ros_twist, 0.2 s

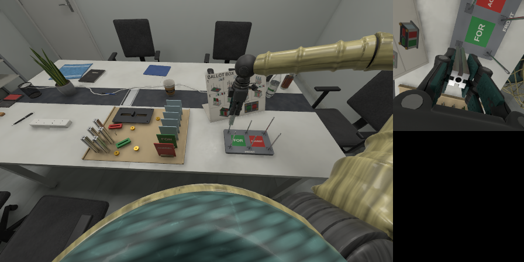R 601 -351 206, 1 -1 -100, -95 31 -1, 21. Base. Head -15 51. Camera 124 -21 709, 61 -16 -78, -26 -97 0

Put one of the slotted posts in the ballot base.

twist: {linear: {x: -0.001, y: 0.003, z: -0.125}, angular: {x: 0.00, y: 0.00, z: 0.00}}
gripper: {position: 0.000}
cmd_vel: {linear: {x: 0.000, y: 0.000}, angular: {z: 0.00}}
head: {pan: 0.00, tilt: 0.00}
